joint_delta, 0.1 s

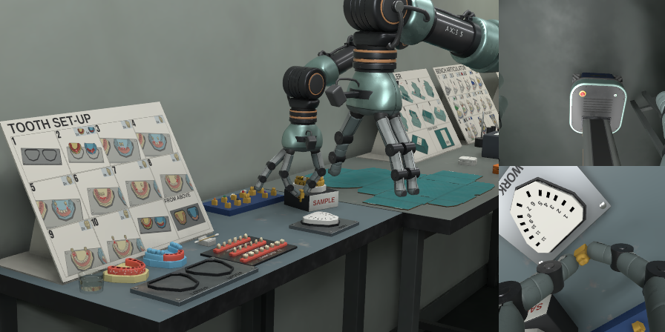R joints -30 37 103 34 -71 29, 260 -408 897, 0 0 -100, 94 -34 0, 48, tips 0 -12 144, 12 12 145, -12 94 135. L joints 31 -12 73 -11 -105 94, 572 144 1061, 0 0 -100, 0 -100 0, 126, tips 0 75 145, 12 -74 147, -12 -74 147. Torso joints 945. Base. Camera 1363 995 1293, -56 -81 -19, -83 56 2

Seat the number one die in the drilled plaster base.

R515435511442467356497t500502499i500497499m500500500 L500499500499500500500 B500500500
